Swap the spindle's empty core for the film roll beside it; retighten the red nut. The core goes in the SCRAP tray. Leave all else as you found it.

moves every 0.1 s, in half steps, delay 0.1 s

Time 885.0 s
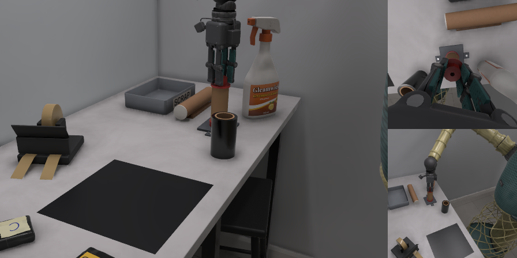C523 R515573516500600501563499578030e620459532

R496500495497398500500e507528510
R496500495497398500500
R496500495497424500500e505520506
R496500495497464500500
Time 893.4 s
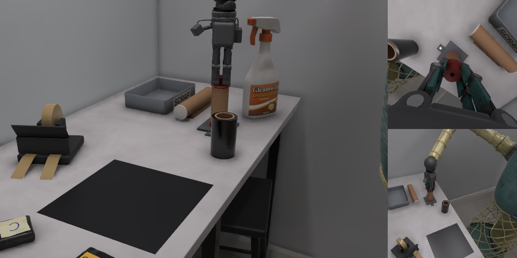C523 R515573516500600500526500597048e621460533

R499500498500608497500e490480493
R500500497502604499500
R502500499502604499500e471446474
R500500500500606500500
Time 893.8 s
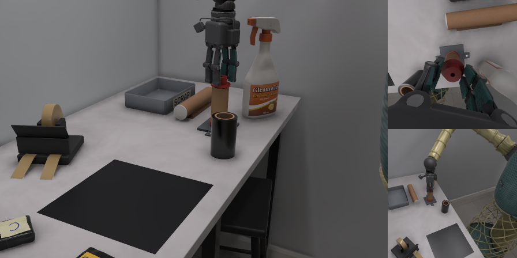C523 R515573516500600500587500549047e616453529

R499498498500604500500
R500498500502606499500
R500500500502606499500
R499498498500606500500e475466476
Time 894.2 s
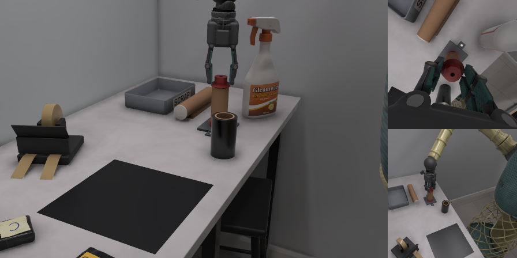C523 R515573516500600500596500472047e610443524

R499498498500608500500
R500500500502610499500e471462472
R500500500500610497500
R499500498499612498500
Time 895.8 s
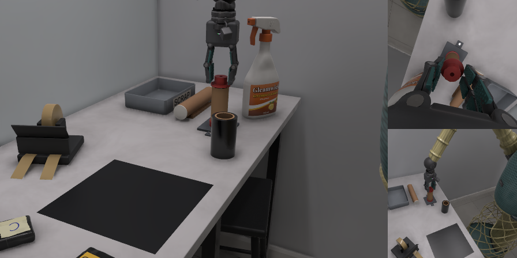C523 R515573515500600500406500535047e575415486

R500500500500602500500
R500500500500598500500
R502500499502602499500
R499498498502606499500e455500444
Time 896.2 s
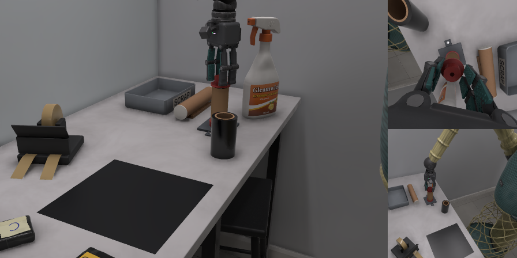C523 R515573515500600500458501591047e566414476

R499498498502610499500
R501500502500608500500e459506448
R500500500501602502500e474504469
R499500498502592499500e494500492
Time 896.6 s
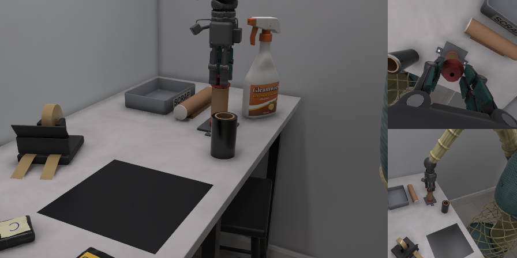C523 R514573515500600500545500589047e555415462

R502500499502560499500
R502500499500518500460
R500500500500462500460e523496528
R500500500500414500460
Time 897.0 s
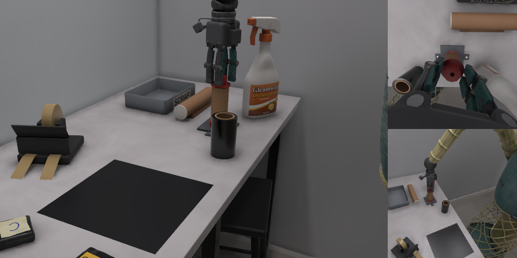C523 R515573515501600500557499582033e557415464

R500500500498392501466
R500500500497390500500
R499500498497388500500e552502566
R499500498498388501500
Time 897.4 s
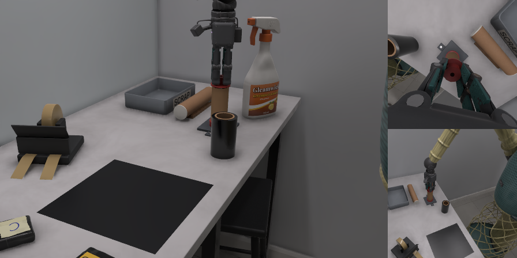C523 R515573515501600500479500598031e567414476

R500500500497390502500
R499500498496392501500e559512568
R499500498497390500500
R499500498497390500500e560522570
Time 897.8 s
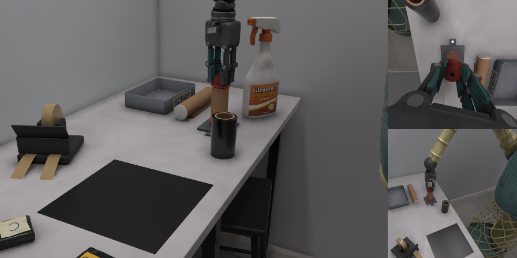C523 R515573515501600501414500551031e577416488

R499500498496390501500
R499500498496390501500
R499500498497390500500
R499500498497388500500e557538562
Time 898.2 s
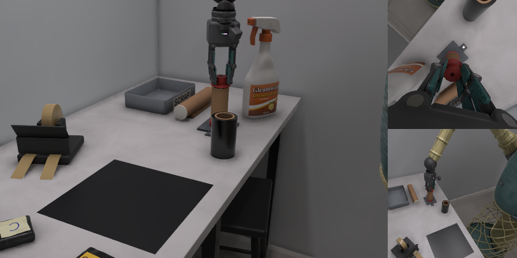C523 R515573515500600501402500481031e587420499

R499500498497390500500
R499500498497390500500e553546558
R499500498498390501500
R499500498498390501500e547548550
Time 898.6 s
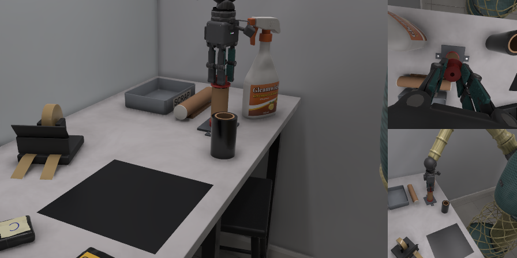C523 R515573515501600500448501415031e598428511

R499500498498388501500
R499500498497388500500e538548541
R499500498497390500500
R499500498497390502500e535546534
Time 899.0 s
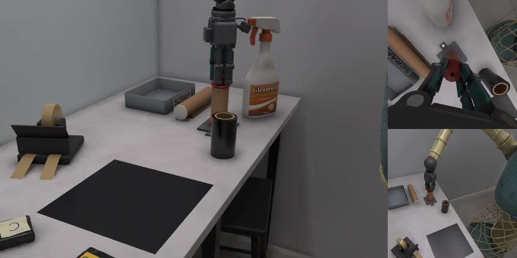C523 R515572516501600501538501408031e608439521

R499500498497392502500
R499500498497394500500e528542527
R499498498497394500500
R499498498497392500500e524538522
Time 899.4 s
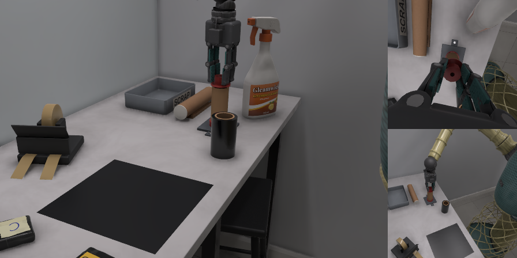C523 R515572516500600501589500454031e613446525

R499498498497394500500
R499496498497396500500e518532517
R499496498497396500500
R499496498497394500500e514528512
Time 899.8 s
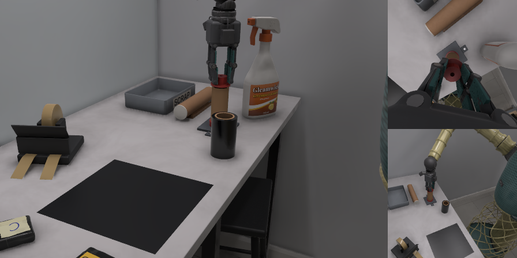C523 R515572516500600500591500540031e618454530

R499496498500394500500
R499494498500394500500e513524510
R499494498498394501500
R499494498498394501500e513524510
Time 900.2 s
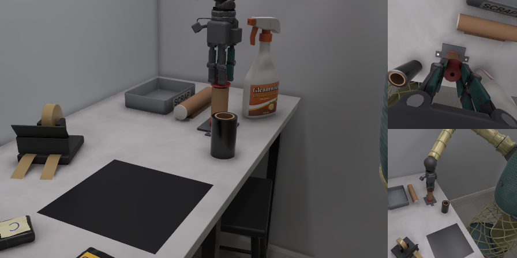C523 R515572516500600500535500593031e620459532

R499494498498410501500
R499494498498450501500
hold
hold
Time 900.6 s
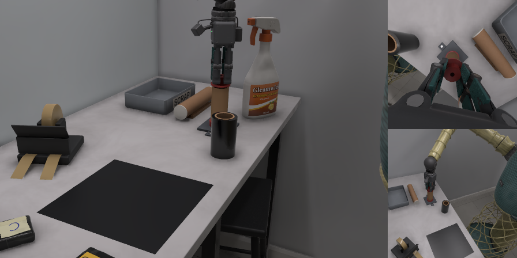C523 R515572516500600500495500600031e621462533

R499494498500544500516e498492497
R499494498500588500500
R499496498500604500500e494478492
R500500497500606500500e492484493
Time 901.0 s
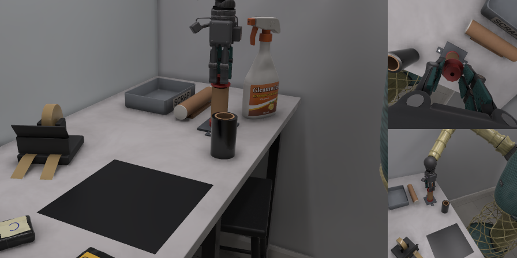C523 R515571515500600500545500589047e620458532

R500504500500606500500e482470486
R500502500500606500500e470442473
R499500498500606500500
R499498498502606499500
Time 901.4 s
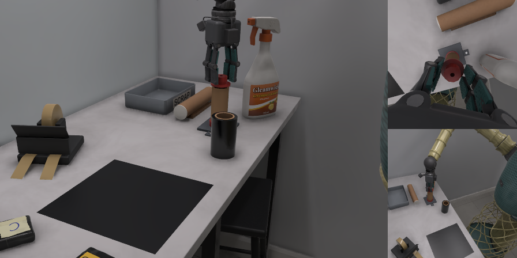C523 R515572516500600500592500540047e617452529

R503502500500606497500e477466480
R500502500499604498500
R500500500500606500500e476466478
R499498498502608499500
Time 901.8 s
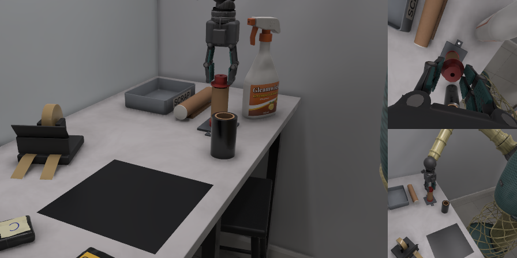C523 R515573516500600499589500453047e610441523

R500498497502610499500e470462470
R499500498502610499500
R500500500502612499500
R500498500502610499500e460458460
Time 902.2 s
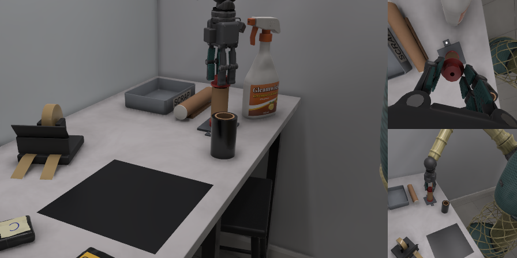C523 R515573515500600500536500407047e604435517

R502498499500610500500
R500500500500610500500
R500500500500610497500e450462447
R499498498500610497500
